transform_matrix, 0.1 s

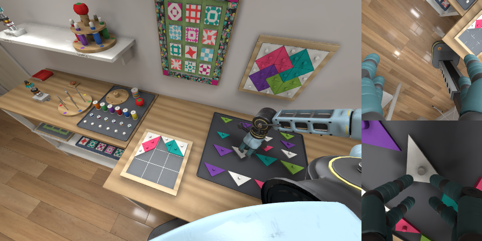R 297 -436 52, -10 -3 -99, 26 -97 0, 21, tips 18 -19 131, 19 19 131, -19 18 130, -19 -18 131. L 472 390 553, 0 0 -100, 0 -100 0, 112, tips 19 66 131, 19 -66 131, -19 -66 131, -19 66 131. Base. Head -21 52. Camera 123 -28 686, 57 -22 -79, -36 -93 0
right matrix: 0.960 0.260 -0.100 0.297 0.259 -0.966 -0.026 -0.436 -0.103 -0.001 -0.995 0.052; gripper: 0.021; thumb: 0.018 -0.019 0.131; index: 0.019 0.019 0.131; middle: -0.019 0.018 0.130; ring: -0.019 -0.018 0.131
left matrix: 1.000 -0.001 -0.002 0.472 -0.001 -1.000 0.001 0.390 -0.002 -0.001 -1.000 0.553; gripper: 0.112; thumb: 0.019 0.066 0.131; index: 0.019 -0.066 0.131; middle: -0.019 -0.066 0.131; ring: -0.019 0.066 0.131
base: 0.000 0.000 0.000
head: -0.368 0.908

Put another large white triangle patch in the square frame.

right matrix: 0.960 0.260 -0.100 0.296 0.259 -0.966 -0.026 -0.436 -0.103 -0.001 -0.995 0.045; thumb: 0.018 -0.020 0.131
left matrix: 1.000 -0.001 -0.001 0.472 -0.001 -1.000 0.000 0.390 -0.001 0.000 -1.000 0.553
